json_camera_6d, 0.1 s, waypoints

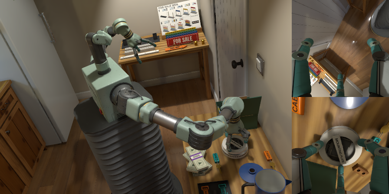R 446 226 1365, 21 79 58, -97 8 24, 96, tips 0 -56 146, 53 25 145, -45 28 145. L -10 -291 1749, 60 57 56, -33 81 -48, 142, tips 0 82 147, 71 -41 147, -71 -41 147. Base. Camera 1940, -21 -79 -58
{"right": {"position": [0.446, 0.226, 1.365], "rotation": [-0.143, 0.608, -0.781, -0.968, 0.080, 0.239], "gripper": 0.096, "thumb": [0.000, -0.056, 0.146], "index": [0.053, 0.025, 0.145], "middle": [-0.045, 0.028, 0.145]}, "left": {"position": [-0.010, -0.291, 1.749], "rotation": [0.731, -0.095, -0.675, -0.332, 0.815, -0.475], "gripper": 0.142, "thumb": [0.000, 0.082, 0.147], "index": [0.071, -0.041, 0.147], "middle": [-0.071, -0.041, 0.147]}, "base": [0.000, 0.000, 0.000]}

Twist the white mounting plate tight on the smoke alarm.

{"right": {"position": [0.448, 0.250, 1.379], "rotation": [-0.707, 0.525, -0.475, -0.678, -0.311, 0.665], "gripper": 0.081, "thumb": [0.000, -0.055, 0.146], "index": [0.046, 0.026, 0.147], "middle": [-0.046, 0.027, 0.147]}, "left": {"position": [-0.008, -0.291, 1.748], "rotation": [0.733, -0.093, -0.674, -0.333, 0.815, -0.474], "gripper": 0.142, "thumb": [0.000, 0.082, 0.147], "index": [0.071, -0.041, 0.147], "middle": [-0.071, -0.041, 0.147]}, "base": [0.000, 0.000, 0.000]}
